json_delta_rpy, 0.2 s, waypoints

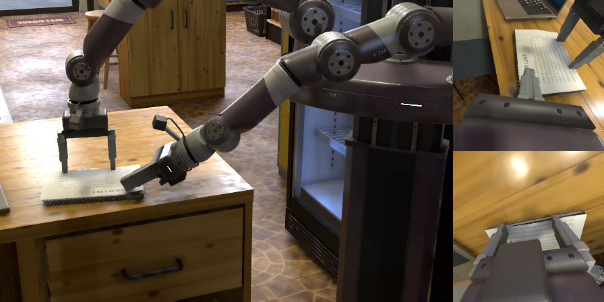R 354 -591 926, 0 1 -100, -54 84 1, 94. L 413 -452 932, 30 -81 -50, -94 -34 -1, 0. Camera 1592 280 1541, -85 -37 -36, -40 92 0

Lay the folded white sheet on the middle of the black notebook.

{"right": {"position": {"x": -0.3, "y": 0.9, "z": -4.1}}, "left": {"position": {"x": -0.7, "y": 1.4, "z": -4.2}, "rotation": {"roll": 0.5, "pitch": 0.2, "yaw": 0.1}}}
